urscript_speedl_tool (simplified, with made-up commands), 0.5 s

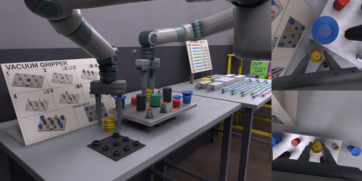R 59 242 1050, 1 100 0, 68 0 74, 43. L -102 307 828, 0 100 0, 100 0 -7, 64. Base. Camera 340, 0 21 98, 100 0 0

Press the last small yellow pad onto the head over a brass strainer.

right: speedl(in_tool([0.000, 0.000, 0.000, 0.00, -0.01, 0.00]), a=5)
right: rq_move(137)
left: speedl(in_tool([0.000, 0.000, 0.000, 0.00, 0.00, 0.00]), a=5)
left: rq_move(191)
set_base([0.000, 0.000, 0.000])
